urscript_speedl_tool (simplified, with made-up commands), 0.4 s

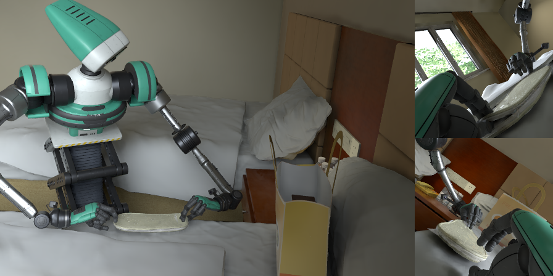R -300 785 1264, 71 66 24, 63 -75 21, 29, tips 16 24 124, 21 70 126, 4 68 125, -10 40 66, -22 39 60. L -42 794 1335, -67 56 -48, 46 83 32, 0, tips 13 -37 125, 20 -52 126, 6 -51 127, -10 -43 56, -22 -42 50. Camera 819, 2 34 94, 100 -5 0

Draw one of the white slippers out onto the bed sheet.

right: speedl(in_tool([0.082, 0.012, 0.013, -0.10, -0.11, 0.28]), a=5)
right: rq_move(178)
right: set_thumb([0.000, 0.000, 0.000])
right: set_index([0.000, 0.000, 0.000])
right: set_middle([0.000, 0.000, 0.000])
right: set_ring([0.000, 0.000, 0.000])
right: set_little([0.000, 0.000, 0.000])
left: speedl(in_tool([0.000, 0.000, 0.000, 0.00, 0.00, 0.00]), a=5)
left: rq_move(255)
left: set_thumb([0.000, 0.000, 0.000])
left: set_index([0.000, 0.000, 0.000])
left: set_middle([0.000, 0.000, 0.000])
left: set_ring([0.000, 0.000, 0.000])
left: set_little([0.000, 0.000, 0.000])
